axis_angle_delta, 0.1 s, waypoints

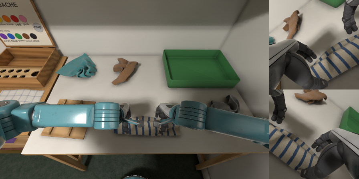R 369 -107 76, -17 15 -97, 99 1 -17, 61, tips 15 9 125, 21 85 126, 4 85 125. L 369 30 75, -17 -15 -97, -99 -1 17, 62, tips 15 -8 124, 21 -85 126, 4 -85 126. Base. Head 0 52. Camera 137 0 596, 62 0 -78, 0 -100 0

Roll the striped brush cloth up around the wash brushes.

right position: 0.0 0.0 -0.4; rotation: 0.00 -1.00 0.00 4.5; gripper: 7.2; thumb: 0.0 -0.7 0.0; index: 0.0 0.7 0.0; middle: 0.0 0.7 0.0
left position: -0.1 -0.1 -0.4; rotation: 0.00 -1.00 0.00 4.5; gripper: 7.2; thumb: 0.0 0.7 0.0; index: 0.0 -0.7 0.0; middle: 0.0 -0.7 0.0
base: 0.0 0.0 0.0
head: 0.0 0.5
